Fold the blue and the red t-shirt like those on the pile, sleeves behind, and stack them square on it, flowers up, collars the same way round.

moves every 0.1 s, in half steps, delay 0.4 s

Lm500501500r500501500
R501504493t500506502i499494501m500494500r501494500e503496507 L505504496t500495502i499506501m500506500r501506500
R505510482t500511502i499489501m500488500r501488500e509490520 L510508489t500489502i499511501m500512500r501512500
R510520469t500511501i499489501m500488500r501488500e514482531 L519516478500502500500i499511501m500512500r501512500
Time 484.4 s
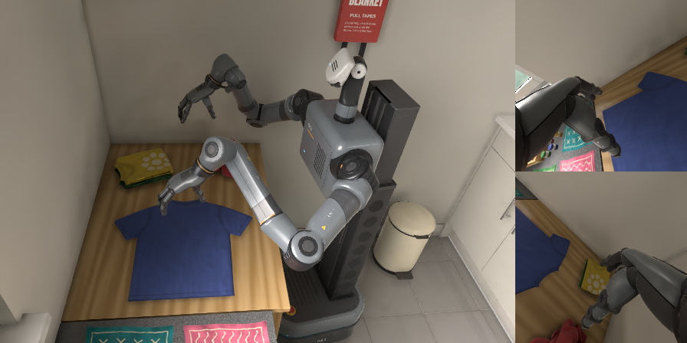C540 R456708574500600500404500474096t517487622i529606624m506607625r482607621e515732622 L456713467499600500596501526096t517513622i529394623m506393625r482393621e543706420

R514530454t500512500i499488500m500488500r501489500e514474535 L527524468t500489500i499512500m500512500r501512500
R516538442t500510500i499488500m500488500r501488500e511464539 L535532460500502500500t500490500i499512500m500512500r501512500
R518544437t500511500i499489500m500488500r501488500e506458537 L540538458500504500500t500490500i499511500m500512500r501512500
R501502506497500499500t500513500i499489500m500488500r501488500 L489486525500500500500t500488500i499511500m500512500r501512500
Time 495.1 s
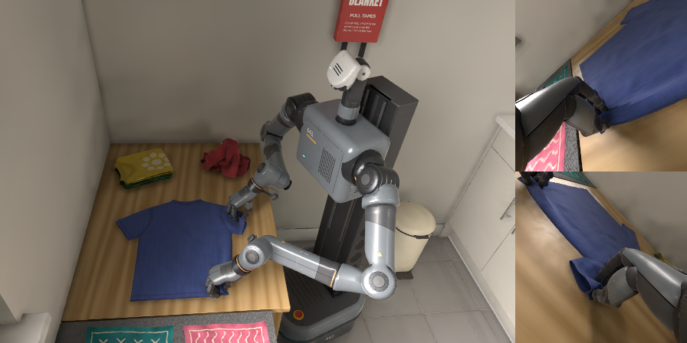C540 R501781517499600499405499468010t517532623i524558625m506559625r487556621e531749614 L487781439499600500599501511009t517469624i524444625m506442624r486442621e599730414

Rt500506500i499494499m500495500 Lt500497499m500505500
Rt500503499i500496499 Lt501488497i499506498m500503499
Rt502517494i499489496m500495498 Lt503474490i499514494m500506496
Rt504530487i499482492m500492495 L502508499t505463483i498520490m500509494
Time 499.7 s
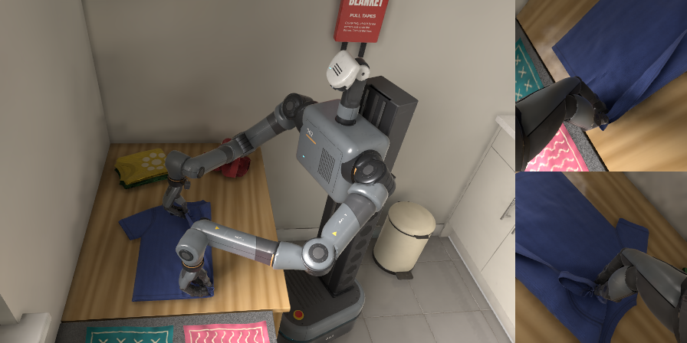C540 R449775511550586506419550470000t515540624i524551625m506551625r487548621e501744583 L475777437561579507578438509000t516462624i524449625m506449625r487453621e555719426

hold
R500500500
hold
hold
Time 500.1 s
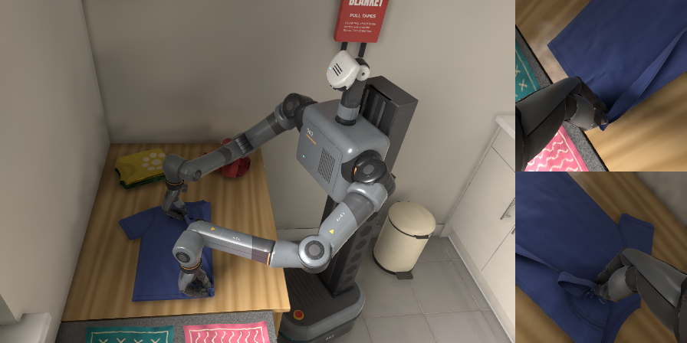C540 R448778511553585506420552470000t515540624i524551625m506551625r487548621e501744583 L475778437564577507576436509000t516462624i524449625m506449625r487453621e553719427

hold
R498500501499500507500t506534483i498478490 L500500500500500509500t505465482i498522489r500499500
R496498502499500516500t505522490i499489495m500497497r499506501 L497500499498500519500t504476489i499512494m500503497r499493500
R498498501499500518500t503499498i501507500m500511500r499513501 L497498499497500523500t501500498i501492501m500489500r498479502e534506474
R497498499499500518500t502482500i502520500m500520500r498525502 L498498501497500523500t501517500i502481500m500479501r498479500
R496500500498500519500t502478500i502520500m500518500r498519501 L498500501497500523500t501521500i502481500m500482500
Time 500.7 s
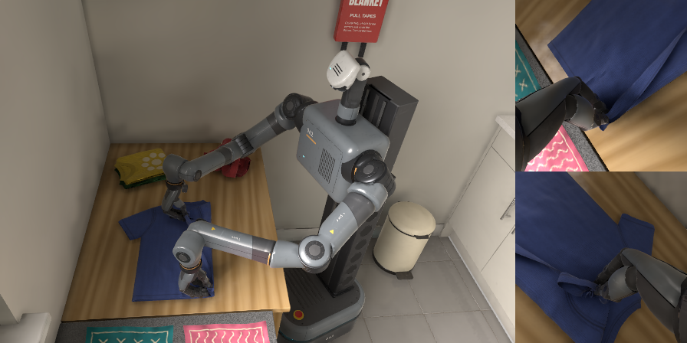C540 R448778510552585506420551470000t515540624i524551625m506551625r487548621e501744583 L475778437563577507577437509000t516462624i524449625m506449625r487453621e553719427

R496500500498500519500t501479501i502518499m500514500r499510499 L496502502499500522500i502482499m500486500r499493498
R497498499498500519500t500492500i501507499m500506500r500505499 L496500500499500522500t500508499i501492499r499494499
R497500499499500518500r500503499 L497500499497500523500t500501500m500497500
R497500499499500518500 L498502501497500523500i500501500
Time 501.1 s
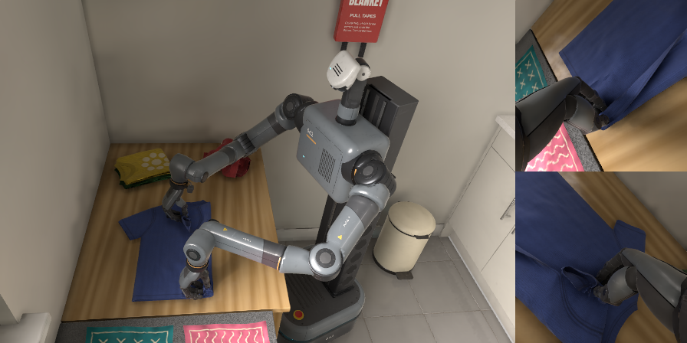C540 R447778510540592505413540470014t517533623i525562625m506565625r486565622e503745586 L474778437549587505586451510015t517468623i525438626m506435625r486434622e560720422

R497500499497500517500 L498502501498500521500
R498500501498500510500 L500500500499500512500
L500500500
hold
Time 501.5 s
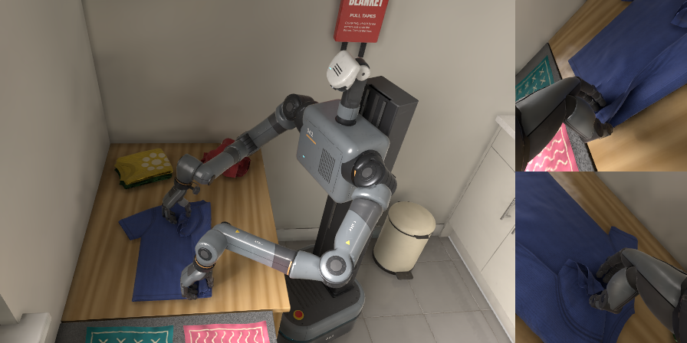C540 R445778510527596504409526469038t517519624i526574624m506574625r485573621e505747589 L473778437533594504594467511038t517480623i526426624m506426625r485427621e568723419

R500500500
hold
hold
hold
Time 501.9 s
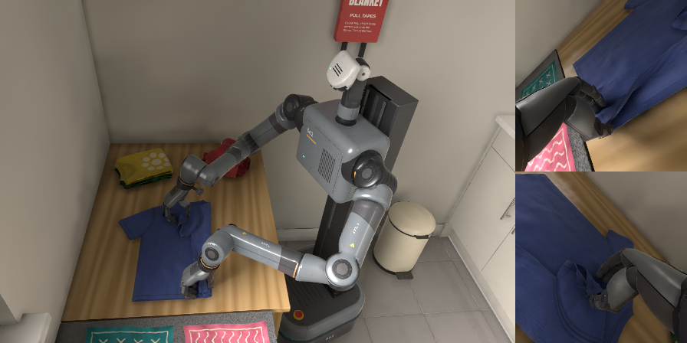C540 R445778510521598502407521469037t517520624i526574624m506574625r485574621e507747591 L472778437526597503596474511037t517480624i526427625m506426625r485426621e572725418

R501498502
hold
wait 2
R502502499500502504500 L500500500500500504500
R505502498500502509500 L502500499500500509500
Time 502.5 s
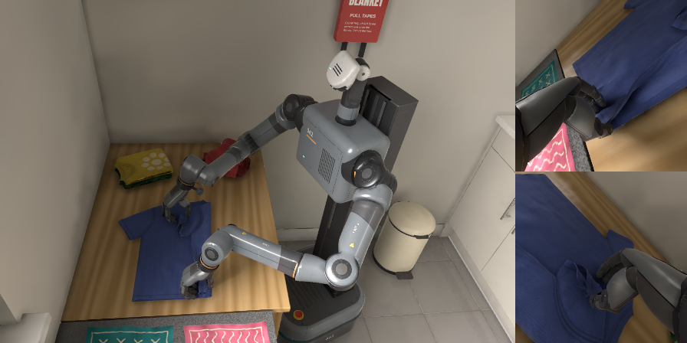C540 R445778510521598502407521469037t517520624i526574624m506574625r485574621e507747591 L472779437526596503596474511037t517480624i526427625m506426625r485426621e572725418

R507502497500502513500 L502500499500500513500
R507502497498504519500 L498500501499500516500
R507504497497506523500 L497500499498500521500
R504504498499506522500 L496498500497500523500
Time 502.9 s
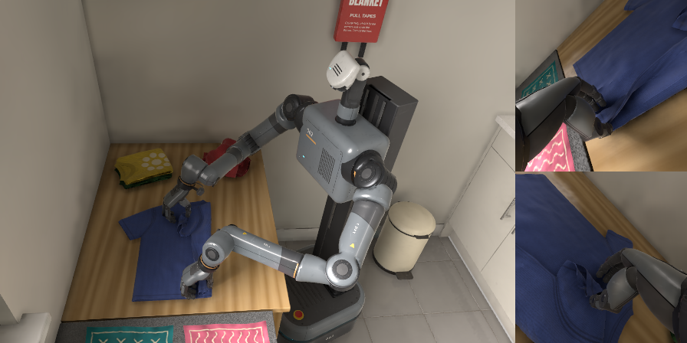C540 R445778510519598502407519469037t517520624i526574624m506574625r485574621e507748591 L472779437524597503596476511037t517480624i526427625m506426625r485426621e572725417

R497502497500504515500 L489500500499500516500
R488500497 L481502498499500507500
R476500496 L472500497500500504500
R466500493 L468500497500500504500
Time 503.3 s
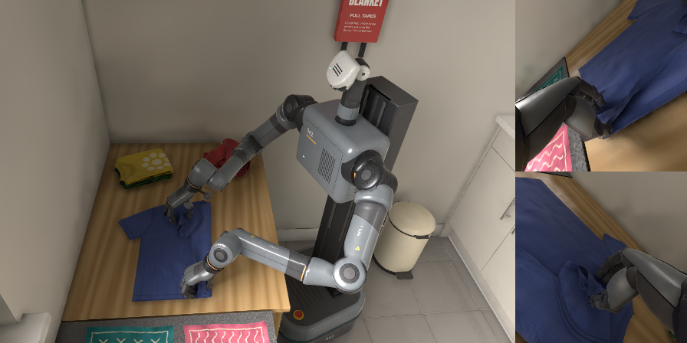C540 R446779509504600500404504472037t517520624i526574624m506574625r485574621e511749594 L471779437511599501599489511037t517480624i526427625m506426625r485426621e578727417

R460500494 L465500496500500504500
R457498493 L463500497500500504500
R457498493 L463498497498500505500
R457498493e476484487 L465500496
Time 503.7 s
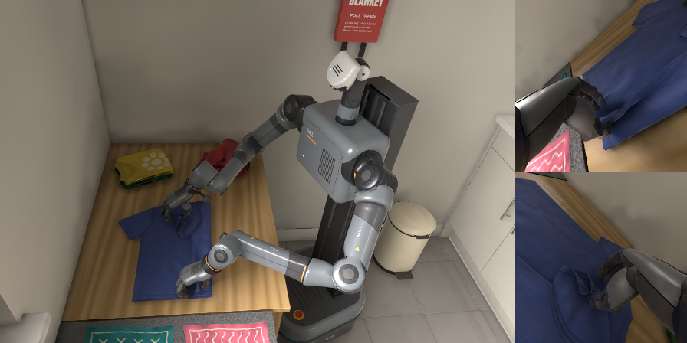C540 R442779509500600500404500473037t517520624i526574624m506574625r485574621e511750593 L466779436504600501599496511037t517480624i526427625m506426625r485426621e578729417

R462496493 L470496496499500503500
R466494498498502501500 L474496496
R469490499 L476492496
R469486499500502500500 L477488497
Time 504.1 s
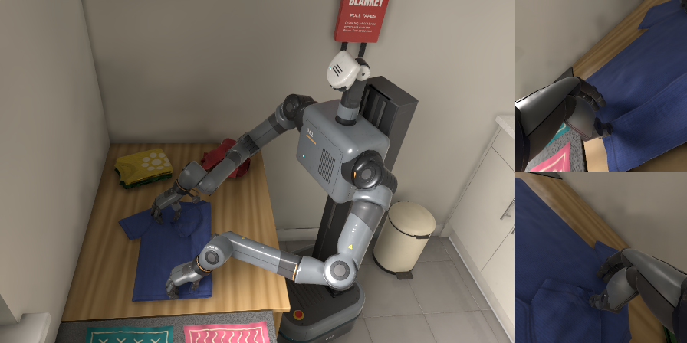C540 R433779507500600501404500473037t517520624i526574624m506574625r485574621e507748589 L458779435501600500599499511037t517480624i526427625m506426625r485426621e572729420

R469486499500504500500 L479486497
R469484499 L479486497
R470484501500502500500 L479484498
R468482501500502500500 L479484497
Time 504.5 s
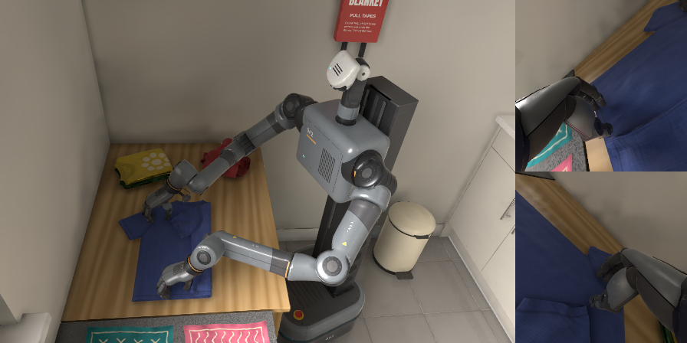C540 R425777506500600500403500474037t517520624i526574624m506574625r485574621e502745586 L452777434501600500599499511037t517480624i526427625m506426625r485426621e567727422

R468484501500504500500 L479486497
R468488501 L476486496e478484505
R467492500 L473490495e477484508
R467494500500502500500 L472492495e476488515
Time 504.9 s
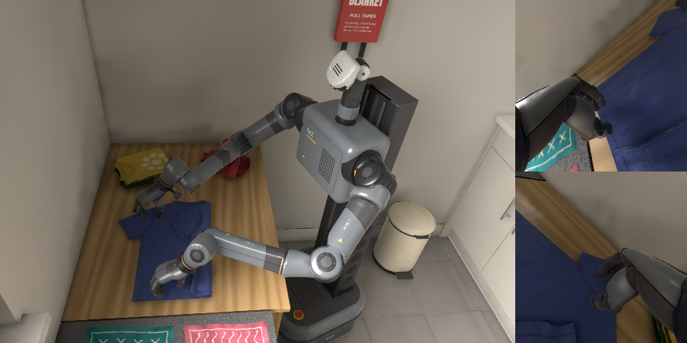C540 R418774506500600500403500476037t517520624i526574624m506574625r485574621e499742583 L448774434501600500599499511037t517480624i526427625m506426625r485426621e562725424

R466494498500504500500 L471494498e473488519
R466496498 L468496497
R468498497501502502500 L465496496
R468498497499502503500 L465496496
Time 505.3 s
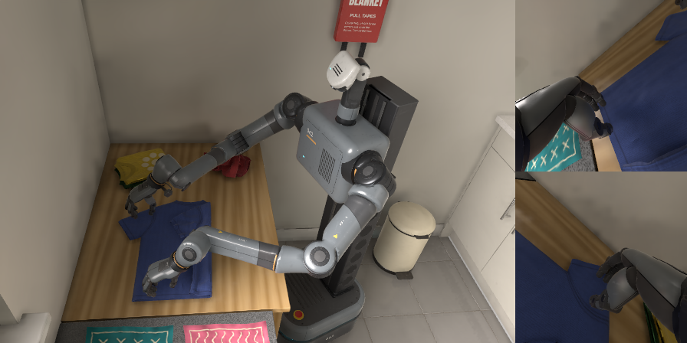C540 R411771506501600500402501478037t517520624i526574624m506574625r485574621e495739579 L442772433501600500599499511037t517480624i526427625m506426625r485426621e557722426

R471500498498502501500 L468496497
R473500499500502500500 L472498497501498502500
R479498498 L479498498
R486498498500502500500 L486498498
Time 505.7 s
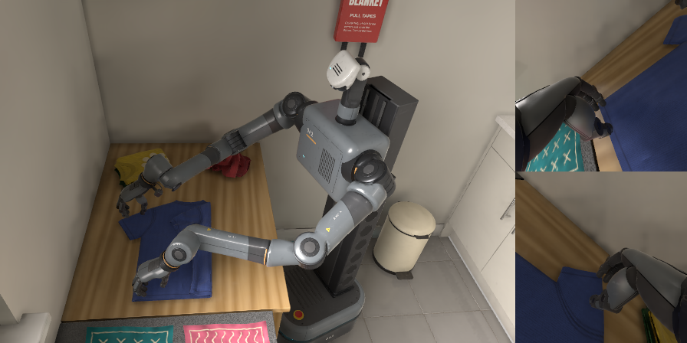C540 R404771505500600500402500480037t517520624i526574624m506574625r485574621e492735575 L435771432501600500599499511037t517480624i526427625m506426625r485426621e550719430

L493498499
hold
L500500500
hold
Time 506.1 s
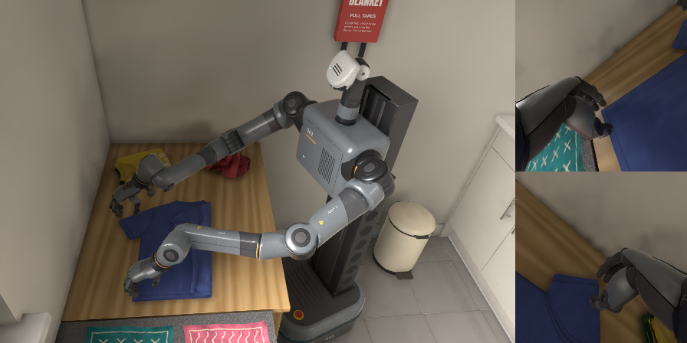C540 R398771505501600500402501481037t517520624i526574624m506574625r485574621e490732571 L430771431500600501599500512037t517480624i526427625m506426625r485426621e544717436

hold
R500502500500496500500 L500502500
R500502500500492500500 L498502501
R502504499500486500500 L496504502
R501506497500482500500 L495506502
R501510497498478501500 L495510502
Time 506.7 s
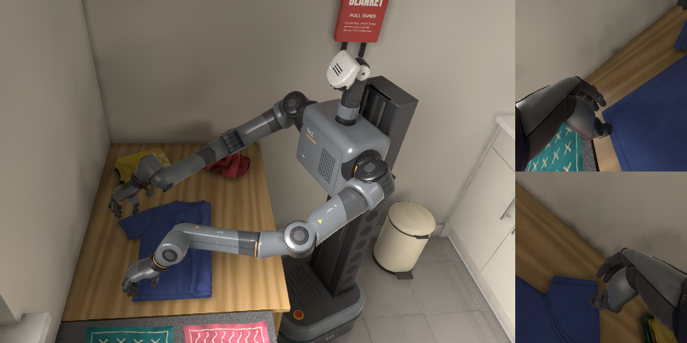C540 R398770505500600500402500482037t517520624i526574624m506574625r485574621e489732570 L429770431500600500599500512037t517480624i526427625m506426625r485426621e543716437

R501512497498476501500 L495512502
R501514497500476500500 L496514502
R501514497500476500500 L496514500
R501514497498474501500 L496516500
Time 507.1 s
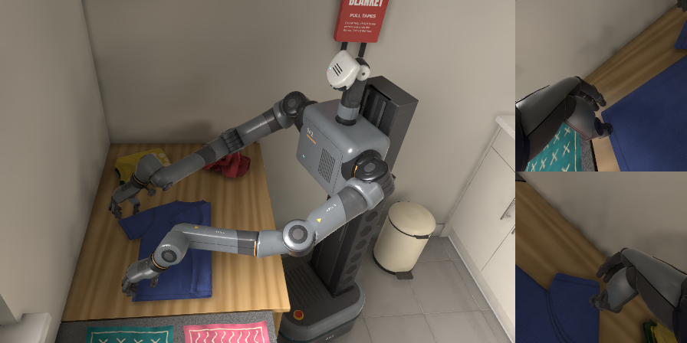C540 R398771504501600500404501472037t517520624i526574624m506574625r485574621e489732571 L428772432500600501599500512037t517480624i526427625m506426625r485426621e542716439

R500516500498476501500 L496516502
R501518502500482500500 L498518501
R500520500500488500500 L498520501
R500518500500494500500 L500520500
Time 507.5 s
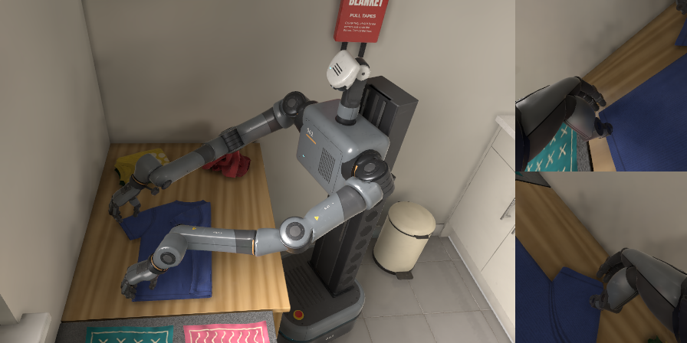C540 R398775504500600500411500455037t517520624i526574624m506574625r485574621e489731573 L427775432500600500599500512037t517480624i526427625m506426625r485426621e540716441

R500518500 L500518500
R502516499 L500514500
R502510499 L499510498
hold
